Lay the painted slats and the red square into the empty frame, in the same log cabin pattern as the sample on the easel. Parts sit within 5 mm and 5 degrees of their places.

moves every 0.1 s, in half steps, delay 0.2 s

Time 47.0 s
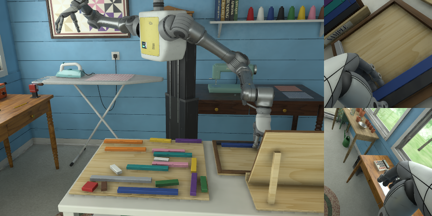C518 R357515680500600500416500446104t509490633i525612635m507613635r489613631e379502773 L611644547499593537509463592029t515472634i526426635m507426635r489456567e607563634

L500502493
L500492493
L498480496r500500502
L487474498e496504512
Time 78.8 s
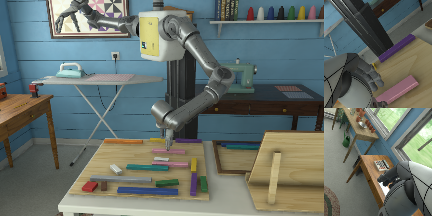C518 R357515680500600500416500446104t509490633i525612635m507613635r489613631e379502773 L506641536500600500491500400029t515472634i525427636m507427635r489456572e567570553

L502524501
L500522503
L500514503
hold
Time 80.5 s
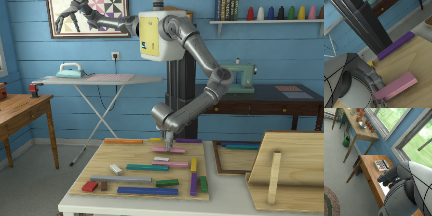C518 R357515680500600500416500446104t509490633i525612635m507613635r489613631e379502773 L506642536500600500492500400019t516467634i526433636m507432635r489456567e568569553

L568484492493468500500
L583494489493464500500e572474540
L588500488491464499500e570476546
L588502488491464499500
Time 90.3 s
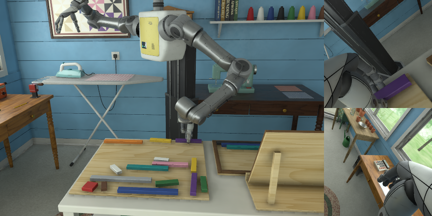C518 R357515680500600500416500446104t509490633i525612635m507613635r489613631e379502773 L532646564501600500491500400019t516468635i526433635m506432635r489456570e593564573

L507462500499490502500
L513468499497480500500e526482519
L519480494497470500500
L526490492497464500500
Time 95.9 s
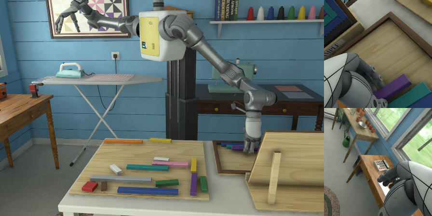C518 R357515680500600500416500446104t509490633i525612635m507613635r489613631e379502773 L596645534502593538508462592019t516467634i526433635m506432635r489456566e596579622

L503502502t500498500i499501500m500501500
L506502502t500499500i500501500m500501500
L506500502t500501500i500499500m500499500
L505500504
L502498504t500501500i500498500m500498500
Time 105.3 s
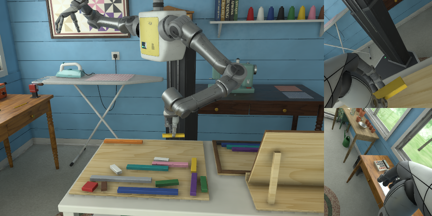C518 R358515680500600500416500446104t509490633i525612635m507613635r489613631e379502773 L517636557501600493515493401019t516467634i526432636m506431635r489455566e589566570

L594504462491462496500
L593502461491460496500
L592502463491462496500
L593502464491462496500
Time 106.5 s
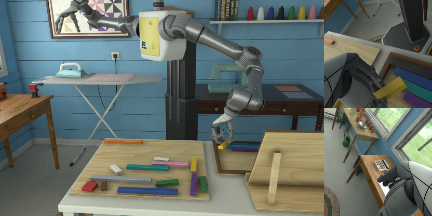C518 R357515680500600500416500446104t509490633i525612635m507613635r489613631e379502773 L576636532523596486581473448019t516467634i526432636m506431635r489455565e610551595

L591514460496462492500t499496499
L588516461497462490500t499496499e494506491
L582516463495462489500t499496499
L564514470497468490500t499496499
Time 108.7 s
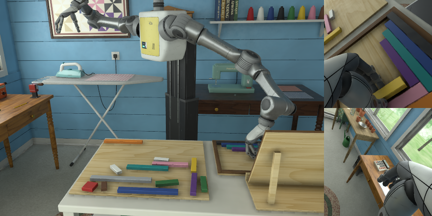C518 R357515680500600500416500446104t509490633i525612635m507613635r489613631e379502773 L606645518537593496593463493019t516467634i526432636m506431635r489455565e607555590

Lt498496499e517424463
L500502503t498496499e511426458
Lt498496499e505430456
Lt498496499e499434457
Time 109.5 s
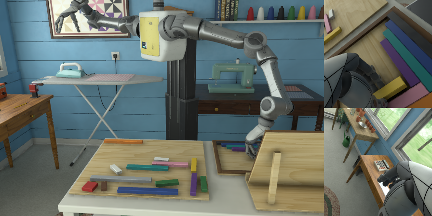C518 R357515680500600500416500446104t509490633i525612635m507613635r489613631e379502773 L606645518538593497592462493019t516467634i526432636m506431635r489455565e608529573

Lt498496499e479454457
Lt498496499e476460458
Lt498496499e471462454
Lt498496499e469464455
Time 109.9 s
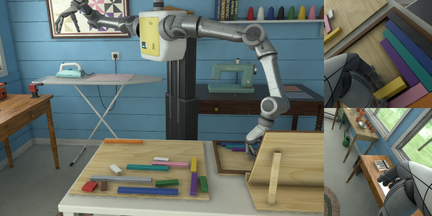C518 R357515680500600500416500446104t509490633i525612635m507613635r489613631e379502773 L606645518537593497592463493019t516467634i526432636m506431635r489455565e604521564

Lt498496499e466468455
Lt498496499e465472457
Lt499497500e467476464
L503500502t500499500i500501500
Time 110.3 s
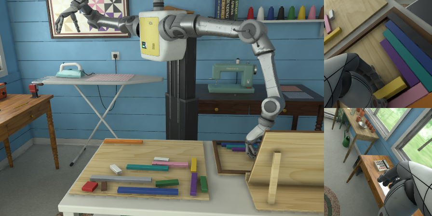C518 R357515680500600500416500446104t509490633i525612635m507613635r489613631e379502773 L606645518537593497593463493019t516467634i526432636m506431635r489455565e597516555

Lt500500499i500499500m500499500
L504500505t500501500
Lt500501500i500499500m500498500
L503498502t500501500i500499500
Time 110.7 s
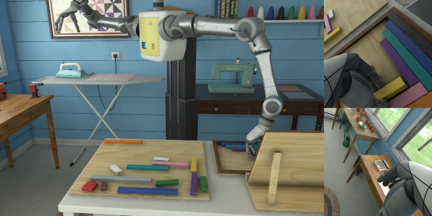C518 R357515680500600500416500446104t509490633i525612635m507613635r489613631e379502773 L607645518537593496592463493021t516468634i526431636m507431635r489455565e595514553

L504496501t500503500i500495500m500496500r500500502
L508498499m500498500r500501504
L513500499t500503500i500497500r500501504
L514502501r500501503
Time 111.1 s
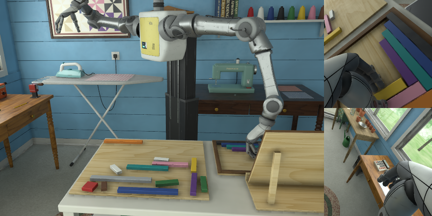C518 R357515680500600500416500446104t509490633i525612635m507613635r489613631e379502773 L608644519537593496592463493026t515470634i526428636m507427635r489456566e595514553

L512500501r500500502
hold
L502502501m500501500
L496502502i500502499
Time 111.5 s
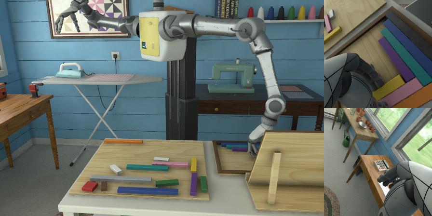C518 R357515680500600500416500446104t509490633i525612635m507613635r489613631e379502773 L610644518537593496593463493030t515472634i526426636m507426635r489457570e596514554

L490500503
L493490502i500501500
L497480500
L497474498500494500500
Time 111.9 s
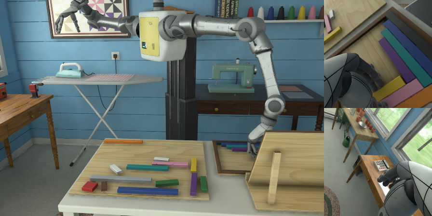C518 R357515680500600500416500446104t509490633i525612635m507613635r489613631e379502773 L608644519537593496593463493029t515472634i526427635m507427635r489456571e595513553

L492476494500486503500r500500501
L484482491500474503500
L477490483499466504500e482478484
L474496481499462504500
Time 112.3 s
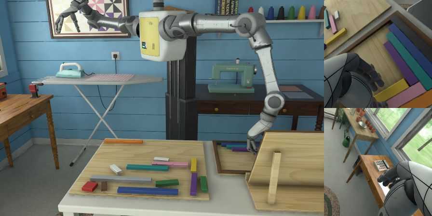C518 R357515680500600500416500446104t509490633i525612635m507613635r489613631e379502773 L607638518537593499593463499029t515472634i526427635m507427635r489456571e594508552

L472500477499462504500
L472502477499460504500
L471500476498460506500
L469500478496462505500
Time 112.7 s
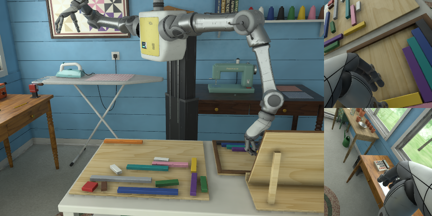C518 R357515680500600500416500446104t509490633i525612635m507613635r489613631e379502773 L601637513533594509591466525029t515472634i526427635m507427635r489456572e592507550

L471502479496462505500
L472500477498460503500
L472500477498460503500
L471500479495462504500
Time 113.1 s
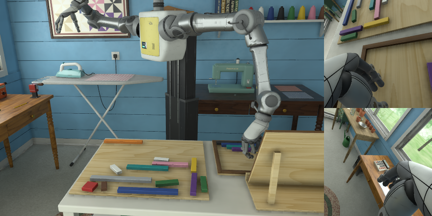C518 R357515680500600500416500446104t509490633i525612635m507613635r489613631e379502773 L594637509526595516581470550029t515472634i526427635m507427635r489456572e591506550

L471502479495462504500
L471502479495460504500
L469502478496460502500
L473502480496462502500
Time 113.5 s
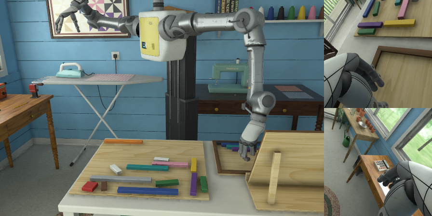C518 R357515680500600500416500446104t509490633i525612635m507613635r489613631e379502773 L588637504518596520564473572029t515472634i526427635m507427635r489456572e594507552

L474500478496462502500
L475498477493460502500
L472498477493460502500
L472500477493460500500
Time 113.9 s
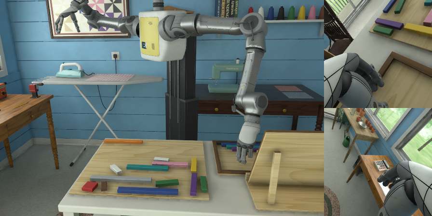C518 R357515680500600500416500446104t509490633i525612635m507613635r489613631e379502773 L581637499510597522541476588029t515472634i526427635m507427635r489456572e605519566

L469502478493462500500
L468502479494462501500
L470502480494462501500
L470502480494460501500
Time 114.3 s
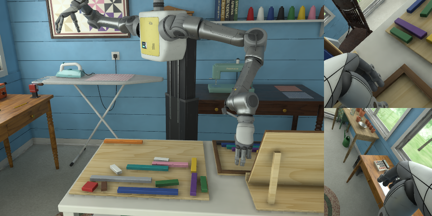C518 R357515680500600500416500446104t509490633i525612635m507613635r489613631e379502773 L575637494503598520514480597029t515472634i526427635m507427635r489456572e608535575

L470502480493460500500
L470500480494462498500
L469502482496462499500
L469502482496462499500
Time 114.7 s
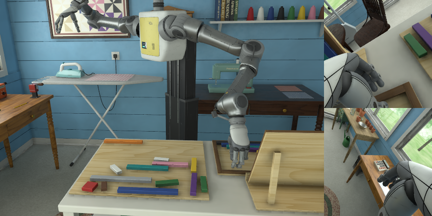C518 R357515680500600500416500446104t509490633i525612635m507613635r489613631e379502773 L568637490498599516486484598029t515472634i526427635m507427635r489456572e604548577

L470502480494460498500e469538482
L470502480495460496500
L468500479495462496500
L468500479497462498500
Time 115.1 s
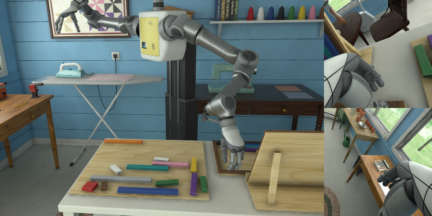C518 R357515680500600500416500446104t509490633i525612635m507613635r489613631e379502773 L562637485495599512458487590029t515472634i526427635m507427635r489456572e598557573

L469502482497462498500
L469502482495460496500
L470502480496460495500
L468500479498462496500
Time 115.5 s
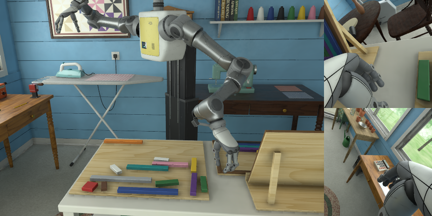C518 R357515680500600500416500446104t509490633i525612635m507613635r489613631e379502773 L555637480493600507435490575029t515472634i526427635m507427635r489456572e588566568

L468500479498462496500
L469504482496460495500e436522463
L469506482496460495500e437512457
L468508479498462496500e433508456
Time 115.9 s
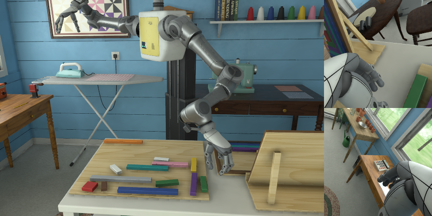C518 R357515680500600500416500446104t509490633i525612635m507613635r489613631e379502773 L548638476495600504416494553029t515472634i526427635m507427635r489456572e575572561

L468510479499462494500
L470514480499462494500
L473512483499462494500
L481510489498470496500
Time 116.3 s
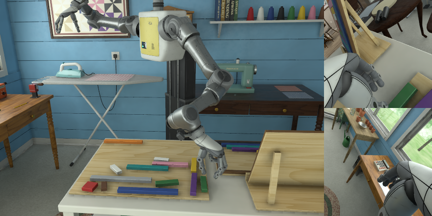C518 R357515680500600500416500446104t509490633i525612635m507613635r489613631e379502773 L541639471498600501404498527029t515472634i526427635m507427635r489456572e559575553

L489506495500480497500
L496504499
L500502500
hold
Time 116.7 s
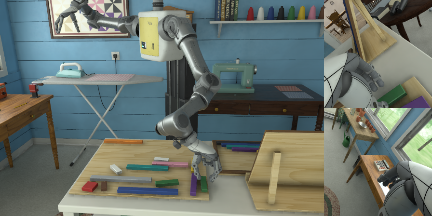C518 R357515680500600500416500446104t509490633i525612635m507613635r489613631e379502773 L538641469500600501400500508029t515472634i526427635m507427635r489456572e549576550

hold
L499502492t500499500i500501500m500501500
L497504483t500496499i500502499m500502499r500500499
L497504478t500499500i500501500m500501500r501500500
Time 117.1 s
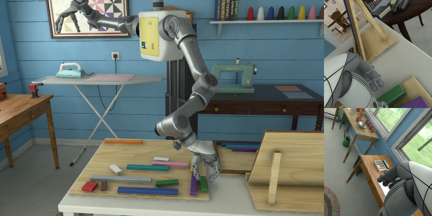C518 R357515680500600500416500446104t509490633i525612635m507613635r489613631e379502773 L538641468500600501400500508029t515472634i526427635m507427635r489456572e548576549

L497506478t500498500i500501500m500501500r500500499
L499510487498498499500t500498500i500501500m500501500r500500497
L501514496t500501500i500499500m501500500r500500501
L502514501i500499500m500499500r500500501
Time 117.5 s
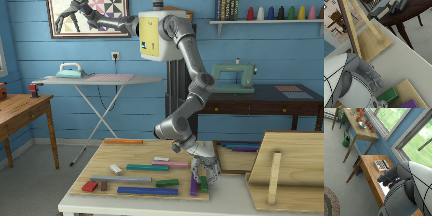C518 R357515680500600500416500446104t509490633i525612635m507613635r489613631e379502773 L537642463500600501400500508025t515470634i526429635m507429635r489456571e543574546

L500512503
L500512503
L500510503
L502506501
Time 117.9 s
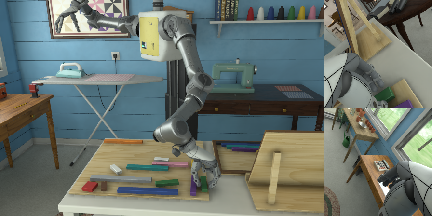C518 R357515680500600500416500446104t509490633i525612635m507613635r489613631e379502773 L537645463501600500400500508027t515471634i526428635m507428635r489456571e542575546

hold
hold
hold
Lt500497500i500503500m500503500
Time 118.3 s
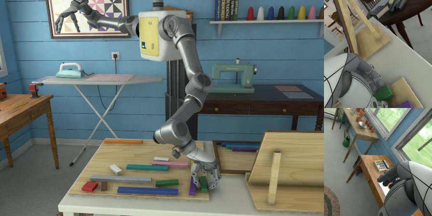C518 R357515680500600500416500446104t509490633i525612635m507613635r489613631e379502773 L537646463501600500400500508027t515471634i526428635m507428635r489456571e541575546

Lt501496500i500504500m500504500
Lt501496500i500504500m500504500
Lt501497500i500504500m500504500
Lt500499500i500501500m501500500
Lt500497499m500501499r500500498
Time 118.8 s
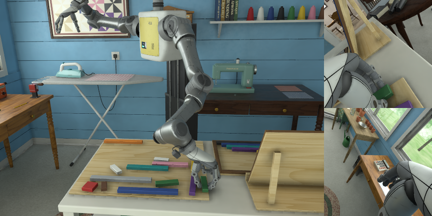C518 R357515680500600500416500446104t509490633i525612635m507613635r489613631e379502773 L537646463501600500400501507020t516468634i526432635m507432635r489456571e541575546

L499492502m500500499r500500497
L499476502t500495499i499503499m500503499r500500497
L505464504499504502500r500500497
L510462510500510503500r500499498
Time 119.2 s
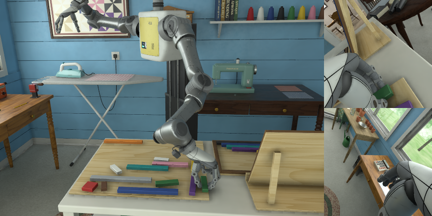C518 R357515680500600500416500446104t509490633i525612635m507613635r489613631e379502773 L537645463501600500400501507019t516467634i526432636m507432635r489456569e542575546

L519468524501518506500r500499498e573492519
L530478537501528508500t500496499
L542488548503534510500
L547496554504536508500
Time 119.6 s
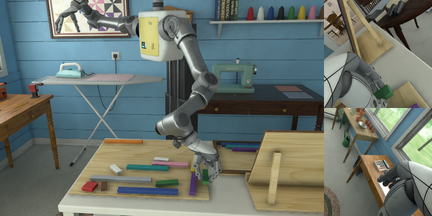C518 R357515680500600500416500446104t509490633i525612635m507613635r489613631e379502773 L539637466498600500401498517019t516467634i525432635m507432635r489455566e557574551

L549500555504536508500
L547502557504538508500e596474555
L546502556504538508500e593466556
L546500556506536509500
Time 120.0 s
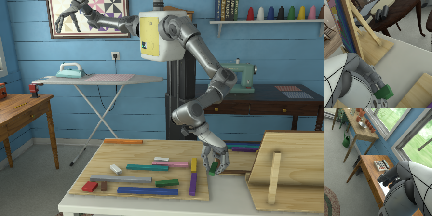C518 R357515680500600500416500446104t509490633i525612635m507613635r489613631e379502773 L548636477493600504410492542019t516467634i525432635m507433635r489455565e578571563

L549500555506536509500
L549502555506536509500
L549502555507536508500
L546502556507536508500e562448550
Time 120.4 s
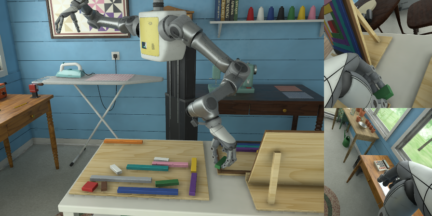C518 R357515680500600500416500446104t509490633i525612635m507613635r489613631e379502773 L558636489489599510425485564019t516467634i525432635m507433635r489455565e595564575

L546502556505538506500e557444547
L547502554506538505500
L547502554508536506500
L546502556509536504500
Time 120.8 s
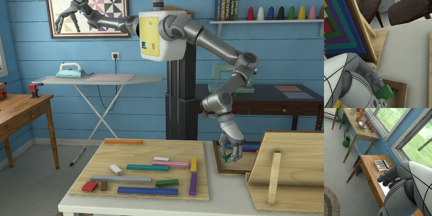C518 R357515680500600500416500446104t509490633i525612635m507613635r489613631e379502773 L567636501488598518446479581019t516467634i525432635m507433635r489455565e606553586

L546502556509536504500
L545504553508536503500
L545508553508536503500
L544514555509536501500
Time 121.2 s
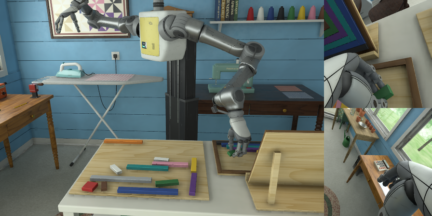C518 R357515680500600500416500446104t509490633i525612635m507613635r489613631e379502773 L577636513492596527469472591019t516467634i525432635m507433635r489455565e614542594

L543514553510536503500e519432501
L541516550509536501500
L534514542507532500500
L523510529506522499500
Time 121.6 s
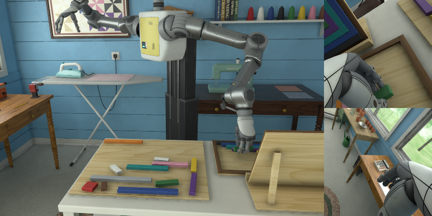C518 R357515680500600500416500446104t509490633i525612635m507613635r489613631e379502773 L586639524499594534495466594019t516467634i525432635m507433635r489455565e618531595

L514506515504512501500
hold
L502502501500502500500
hold
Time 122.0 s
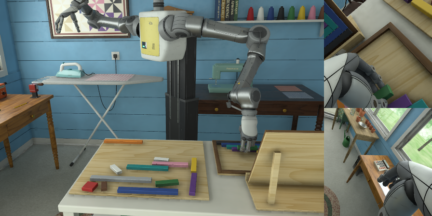C518 R357515680500600500416500446104t509490633i525612635m507613635r489613631e379502773 L591640529503593537508463592019t516467634i525432635m507433635r489455565e618526594

hold
L500514503500502500500
L499524502502506501500
L499526502
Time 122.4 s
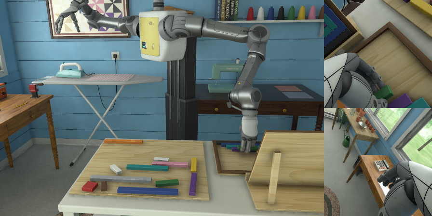C518 R357515680500600500416500446104t509490633i525612635m507613635r489613631e379502773 L591640529504593537509463592019t516467634i525432635m507433635r489455565e618527594

L502518501
L502510501
hold
hold
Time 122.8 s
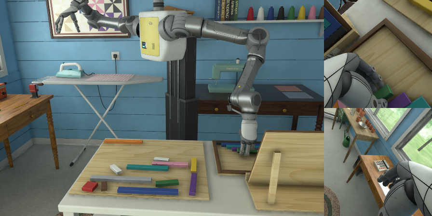C518 R357515680500600500416500446104t509490633i525612635m507613635r489613631e379502773 L590645529504592538512462592019t516467634i525432635m507433635r489455565e617529593

hold
L503502502i500501500m500501500
L506500502t500499500
L508500503t500501500i500499500m500500499
L505500504m500499500
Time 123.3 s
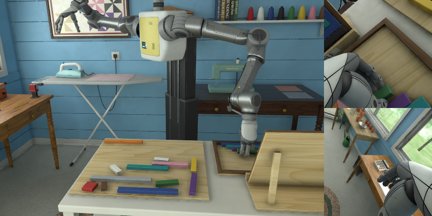C518 R357515680500600500416500446104t509490633i525612635m507613635r489613631e379502773 L591645529504593538511462592019t516467634i526432635m507432635r489455565e617529593

L502498504t500501500i500499500
L501496506t500501500i500499500m500499500
L502498511t499503500i500496500m500496500r500500501
L503500517r500501503
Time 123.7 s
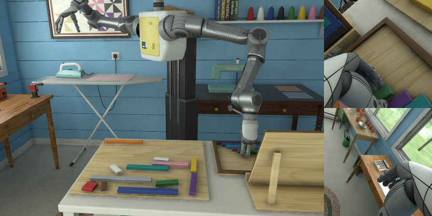C518 R357515680500600500416500446104t509490633i525612635m507613635r489613631e379502773 L591644530504593538511462592021t515469634i525431635m507431635r489455565e618528593

L504502515r500501504
L503502512
hold
L500502503r500500501
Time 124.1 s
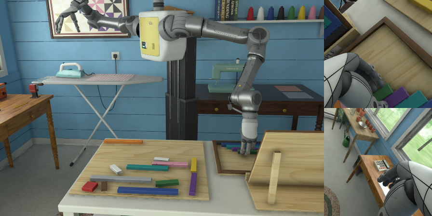C518 R357515680500600500416500446104t509490633i525612635m507613635r489613631e379502773 L592644532504593538511462592028t515471634i526427635m507427635r489456569e618528596

L501502496
L499500492m499501500
L500492493
L498482499
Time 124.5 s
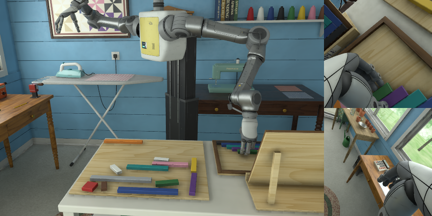C518 R357515680500600500416500446104t509490633i525612635m507613635r489613631e379502773 L592644532504593538511462592029t515472634i526427635m507427635r489456570e618528595

L488474499497500500500r500500501e507490520
L472474497494500501500e506510529
L446482495492502501500
L421490492489502502500
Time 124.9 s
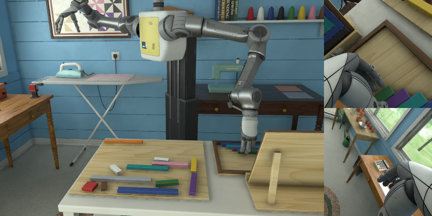C518 R357515680500600500416500446104t509490633i525612635m507613635r489613631e379502773 L590640531504593537511463592028t515472634i525427635m506427635r489456571e619528598

L403496486489502502500
L395500485489502502500
L392502485489504502500
L391502487488504503500
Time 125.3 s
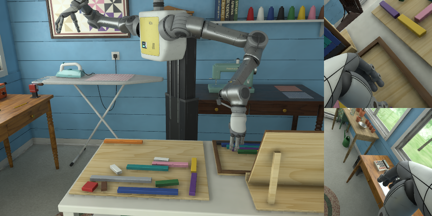C518 R357515680500600500416500446104t509490633i525612635m507613635r489613631e379502773 L573637528504595529513470595028t515472634i525427635m506427635r489456571e617539600

L392502488488502503500
L393500486489502502500
L393500486489502502500
L392502485488502503500e454564469
